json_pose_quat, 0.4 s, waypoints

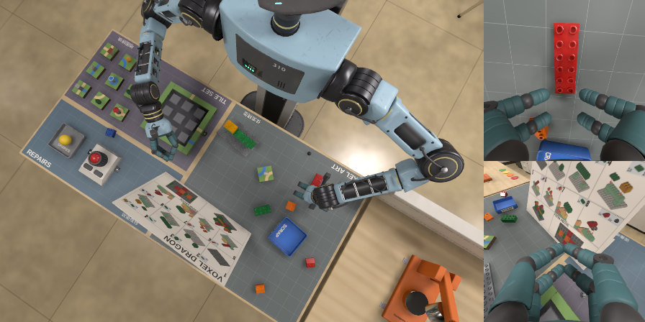R 453 -171 166, 55 59 -59, 73 -68 0, 0, tips 19 -7 130, 19 7 130, -19 6 130, -19 -7 130. L 299 343 20, -1 -1 -100, -7 100 -1, 34, tips 19 25 109, 19 -25 109, -19 -25 109, -19 25 109. Base. Camera 457 138 1115, -12 -9 -99, -53 85 -1
{"right": {"position": [0.453, -0.171, 0.166], "rotation": [0.180, -0.818, -0.354, -0.416], "gripper": 0.000, "thumb": [0.019, -0.007, 0.130], "index": [0.019, 0.007, 0.130], "middle": [-0.019, 0.006, 0.130], "ring": [-0.019, -0.007, 0.130]}, "left": {"position": [0.299, 0.343, 0.020], "rotation": [0.007, 0.034, -0.999, 0.005], "gripper": 0.034, "thumb": [0.019, 0.025, 0.109], "index": [0.019, -0.025, 0.109], "middle": [-0.019, -0.025, 0.109], "ring": [-0.019, 0.025, 0.109]}, "base": [0.000, 0.000, 0.000]}

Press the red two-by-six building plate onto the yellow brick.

{"right": {"position": [0.453, -0.172, 0.166], "rotation": [0.180, -0.818, -0.354, -0.415], "thumb": [0.019, -0.005, 0.129], "index": [0.019, 0.003, 0.128], "middle": [-0.019, 0.003, 0.129], "ring": [-0.019, -0.003, 0.129]}, "left": {"position": [0.300, 0.344, 0.016], "rotation": [0.002, 0.030, -1.000, 0.003], "thumb": [0.019, 0.024, 0.109], "index": [0.019, -0.026, 0.109], "middle": [-0.019, -0.026, 0.109], "ring": [-0.019, 0.026, 0.109]}}
